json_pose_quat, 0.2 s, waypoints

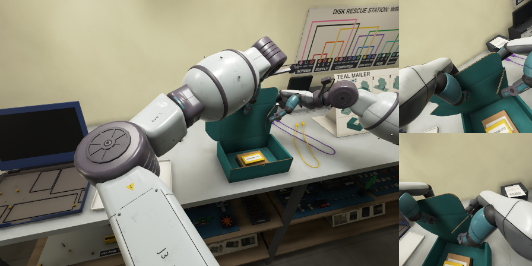R 864 -82 183, -2 81 -58, 100 2 0, 50, tips 20 21 153, 30 91 154, 6 91 155. L 864 21 218, 1 -1 -100, -100 -3 -1, 0, tips 21 -48 152, 30 -64 155, 7 -65 152. Base. Camera 249 325 586, 80 -16 -58, -21 -98 -2
{"right": {"position": [0.864, -0.082, 0.183], "rotation": [0.326, -0.623, -0.635, -0.320], "gripper": 0.050, "thumb": [0.020, 0.021, 0.153], "index": [0.030, 0.091, 0.154], "middle": [0.006, 0.091, 0.155]}, "left": {"position": [0.864, 0.021, 0.218], "rotation": [0.003, -0.716, 0.698, -0.007], "gripper": 0.000, "thumb": [0.021, -0.048, 0.152], "index": [0.030, -0.064, 0.155], "middle": [0.007, -0.065, 0.152]}, "base": [0.000, 0.000, 0.000]}

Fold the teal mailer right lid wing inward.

{"right": {"position": [0.877, -0.070, 0.180], "rotation": [0.325, -0.624, -0.634, -0.321], "gripper": 0.048, "thumb": [0.022, 0.023, 0.153]}, "left": {"position": [0.866, 0.021, 0.198], "rotation": [0.001, -0.715, 0.699, 0.000], "thumb": [0.025, -0.077, 0.139], "index": [0.028, -0.042, 0.144], "middle": [0.007, -0.059, 0.149]}}
